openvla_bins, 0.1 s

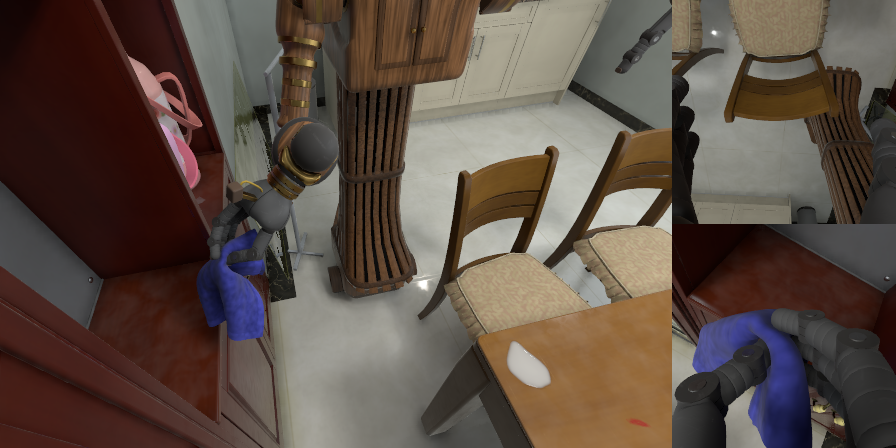R -187 49 557, -66 73 19, -67 -68 30, 6, tips 0 -12 145, 23 1 145, 0 12 148, -23 13 144. L 608 -308 604, 3 68 74, -98 18 -13, 126, tips 0 76 145, 23 -74 147, 0 -74 147, -23 -74 147. Camera 1524, -3 -68 -74

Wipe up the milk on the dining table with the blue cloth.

137 130 123 132 123 116 0 128 128 128 128 128 128 128 128 128 128 128 128 128 128 128 128 128 128 255 128 128 128 128 128 128 128 128 128 128 128 128
